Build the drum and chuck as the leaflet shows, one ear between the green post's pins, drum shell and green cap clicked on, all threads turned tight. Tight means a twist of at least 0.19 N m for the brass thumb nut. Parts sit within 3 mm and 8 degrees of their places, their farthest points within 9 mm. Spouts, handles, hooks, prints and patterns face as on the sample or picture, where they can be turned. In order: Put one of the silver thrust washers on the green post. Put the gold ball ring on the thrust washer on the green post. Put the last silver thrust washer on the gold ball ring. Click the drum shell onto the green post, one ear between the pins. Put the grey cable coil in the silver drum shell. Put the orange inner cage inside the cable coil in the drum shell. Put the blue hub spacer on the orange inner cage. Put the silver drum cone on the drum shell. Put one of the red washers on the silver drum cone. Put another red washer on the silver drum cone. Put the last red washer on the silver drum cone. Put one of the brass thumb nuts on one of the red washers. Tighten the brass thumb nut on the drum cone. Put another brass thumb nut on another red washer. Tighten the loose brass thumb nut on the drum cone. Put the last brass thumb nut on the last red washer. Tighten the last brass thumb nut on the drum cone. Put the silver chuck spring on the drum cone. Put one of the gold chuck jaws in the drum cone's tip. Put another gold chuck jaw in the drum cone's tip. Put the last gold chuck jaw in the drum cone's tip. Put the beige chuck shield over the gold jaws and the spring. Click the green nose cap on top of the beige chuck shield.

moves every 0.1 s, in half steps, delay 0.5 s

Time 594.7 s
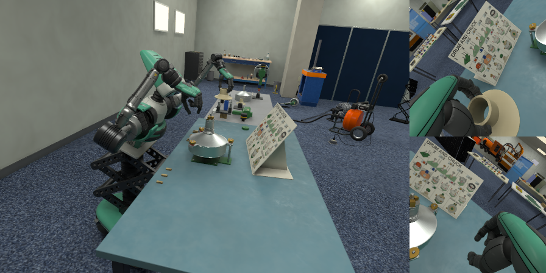C521 R494567495515598509599485498011t515528624i515566625m506543574r490540566l479539560e419588459 L541569647500600501422500563047t515488625i524425625m507425626r490457556l478458551e484584702

L475488394500520500500e539468449
L475488394499520502500e538468444
L473488393497518501500e536470440
L475492394498518499500e535472434
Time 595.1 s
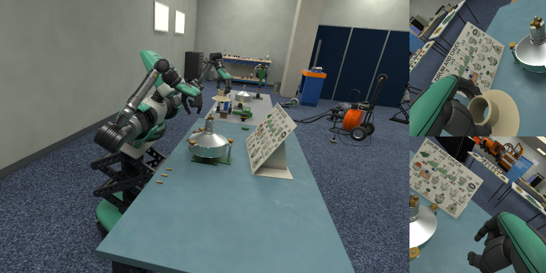C521 R494567495515598509599485498011t515528624i515566625m506543574r490540566l479539560e420589459 L536567624500600501433500574047t515488625i524425625m507425626r490457556l478458551e492578695

L476490392498520499500e531470429
L475490394500520500500e527470424
L475488394500518500500e524474417
L475488394498518499500e518476416
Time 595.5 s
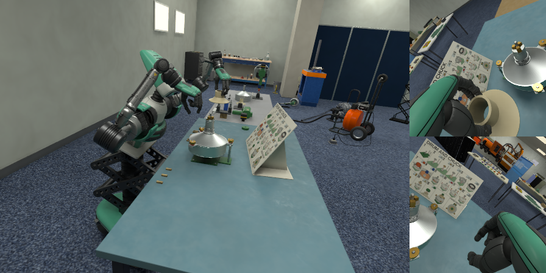C521 R494567495515598509599485498011t515528624i515566625m506543574r490540566l479539560e419588459 L529565598500600500445500584047t515488625i524425625m507425626r490457556l478458551e500571684

L475492394498516499500e511478418
L474494398498512499500e505478421
L476498410e500482428
L481506427497502501500e500490442
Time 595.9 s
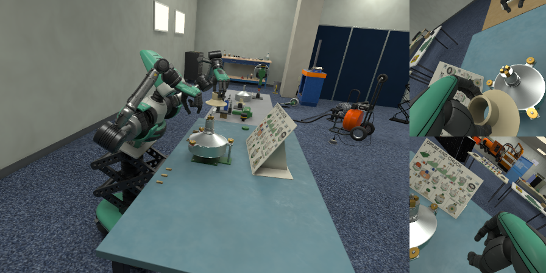C521 R494567495515598509599485498011t515528624i515566625m506543574r490540566l479539560e419588459 L524563575500600501458499591047t515488625i524425625m507425626r490457556l478458551e507565668

L490514454497502501500e501498469
L496520481
L498514496500500500500
hold
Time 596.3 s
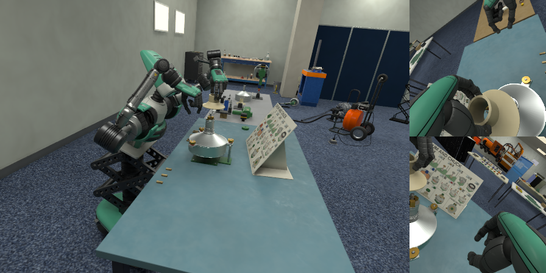C521 R494567495515598509599485498011t515528624i515566625m506543574r490540566l479539560e420588459 L518562552500600501468500595047t515488625i524425625m507425626r490457556l478458551e510559649

hold
hold
hold
L500508500
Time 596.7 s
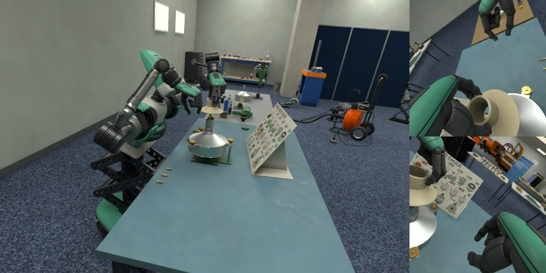C521 R494567495515598509599485498011t515528624i515566625m506543574r490540566l479539560e420588459 L516566543500600500469500595047t515488625i524425625m507425626r490457556l478458551e510558641

L499518497499500502500
L499524497
L500526500t503477496i498511498l500500499
L499528502502500501500
L499528502
L500524500
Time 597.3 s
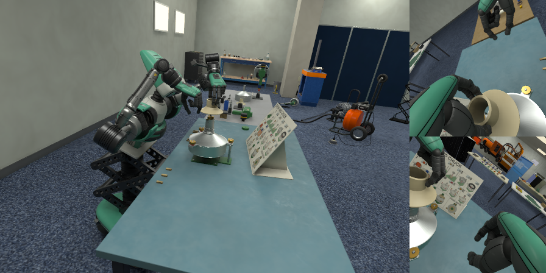C521 R494567495515598509599485498011t515528624i515566625m506543574r490540566l479539560e420588459 L516566543500600500469500595047t515488625i524425625m507425626r490457556l478458551e510559641

L500518500
L499510502
hold
Lt500477496
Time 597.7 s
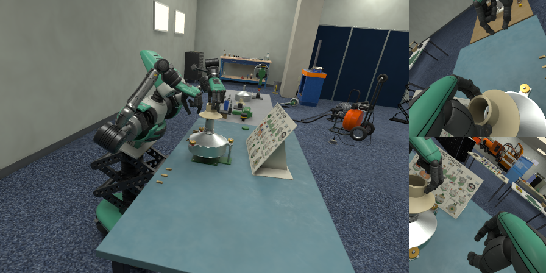C521 R494567495515598509599485498011t515528624i515566625m506543574r490540566l479539560e420588459 L516572543499600500469500595048t516488625i524425625m507426625r490457556l478458551e512562643

hold
hold
hold
L498510499
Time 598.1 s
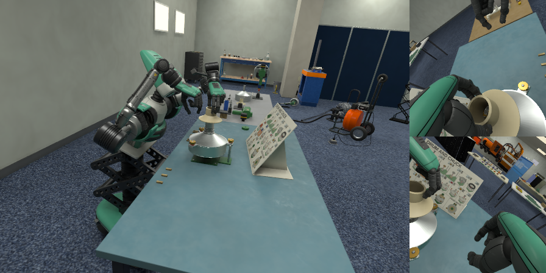C521 R494567495515598509599485498011t515528624i515566625m506543574r490540566l479539560e420588459 L516577543499600500469499595047t517488625i523424625m506426625r490457556l478458551e513564644

L498522499
L500534500
L499540502t500482498i499508499m500508498e504512515
L499536502t500494500i500503500m500503500
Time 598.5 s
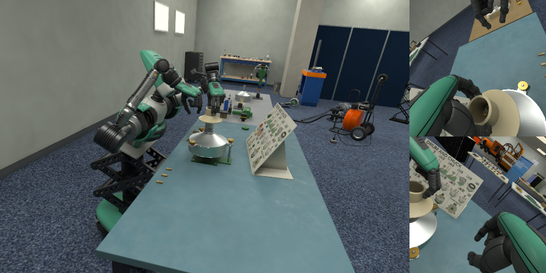C521 R494567495515598509599485498011t515528624i515566625m506543574r490540566l479539560e420588459 L516577543499600500469499595047t516488625i523425625m506426625r490457556l478458551e513564644

L499522502t500501500i500499500m500499500
L500510500t500501500i500499500m500499500
Lt500501500i500498500m500498500
Lt500502500i500498500m500498500
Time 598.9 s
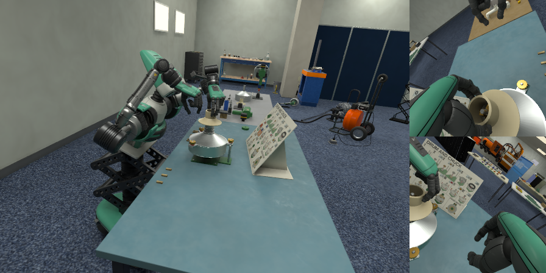C521 R494567495515598509599485498011t515528624i515566625m506543574r490540566l479539560e420588459 L516581543499600500469499595047t516488625i523425625m506426625r490457556l478458551e514566645

Lt500505500i500494500m500493500r500501501l500501501
Lt500505500i500492500m500491500r500500503l501503503
Lt499502500r500501505l500501504
Lt499499500r500503505l501501503
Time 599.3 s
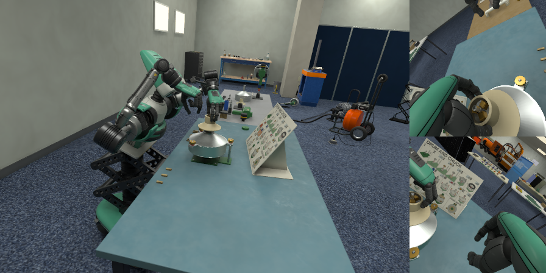C521 R494567495515598509599485498011t515528624i515566625m506543574r490540566l479539560e420588459 L516587543499600500469499595051t516490625i524423626m506424626r490457556l478458551e515568646

Lr500502506l501500505
hold
Ll500500504
Lr500500502l500500502
